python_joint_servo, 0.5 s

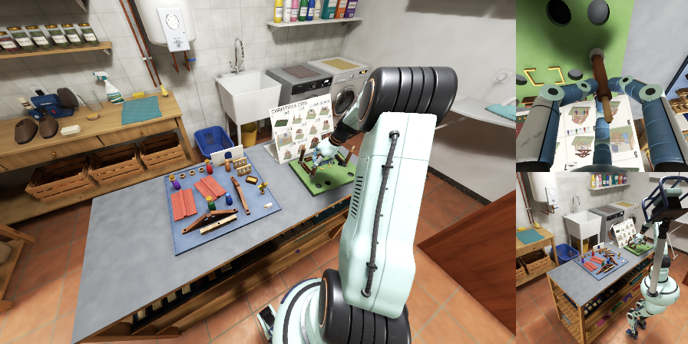R joints 46 32 94 27 47 -116, 422 -357 120, 24 11 -96, 57 79 23, 13, tips 0 -14 145, 14 8 146, -11 7 145. Torso joints 292. Base. Camera 41 171 684, 60 -33 -73, -48 -87 0
arm.servo_j([0.806, 0.556, 1.636, 0.464, 0.828, -2.033])
arm.gripper.move(0.013)
arm.move_thumb(0.000, -0.014, 0.145)
arm.move_index(0.014, 0.008, 0.146)
arm.move_middle(-0.011, 0.007, 0.145)
torso.move(0.292)
base.move(0.000, 0.000, 0.000)

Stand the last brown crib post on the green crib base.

arm.servo_j([0.806, 0.558, 1.641, 0.467, 0.822, -2.038])
arm.gripper.move(0.000)
arm.move_thumb(0.001, -0.006, 0.142)
arm.move_index(-0.001, -0.002, 0.136)
arm.move_middle(-0.005, 0.006, 0.143)
